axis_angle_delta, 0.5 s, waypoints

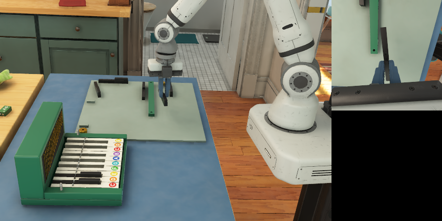R 452 -176 981, -1 0 -100, -100 -5 1, 10. Camera 647 1046 1571, -15 -87 -47, -99 14 5

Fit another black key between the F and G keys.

position: 8.3 12.1 -0.1; rotation: 0.00 -0.01 1.00 33.4; gripper: 0.0
